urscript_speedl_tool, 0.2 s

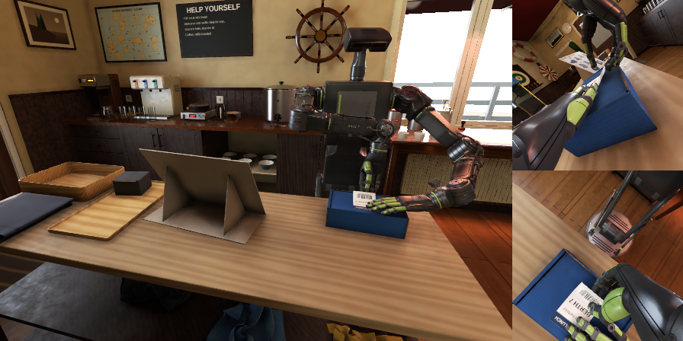R 398 411 874, -25 73 -64, 10 67 73, 19, tips 15 30 124, 21 64 125, 4 64 125, -13 64 122, -27 66 109. L 465 498 781, -41 91 6, 90 41 -13, 30, tips 55 -104 74, 27 -143 97, 4 -154 101, -18 -145 96, -40 -122 85. Base. Camera 518, 0 36 93, 100 1 0

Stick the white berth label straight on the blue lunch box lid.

speedl(in_tool([-0.003, 0.034, -0.048, 0.00, 0.00, 0.00]), a=5) # right
rq_move(204) # right
set_thumb([0.000, 0.000, 0.000]) # right
set_index([0.000, 0.000, 0.000]) # right
set_middle([0.000, 0.000, 0.000]) # right
set_ring([0.000, 0.000, 0.000]) # right
set_little([0.000, 0.000, 0.000]) # right
speedl(in_tool([0.000, 0.000, 0.000, 0.00, 0.00, 0.00]), a=5) # left
rq_move(215) # left
set_thumb([0.000, 0.000, 0.000]) # left
set_index([0.000, 0.000, 0.000]) # left
set_middle([0.000, 0.000, 0.000]) # left
set_ring([0.002, -0.009, -0.014]) # left
set_little([0.000, 0.000, 0.000]) # left
set_base([0.000, 0.000, 0.00])
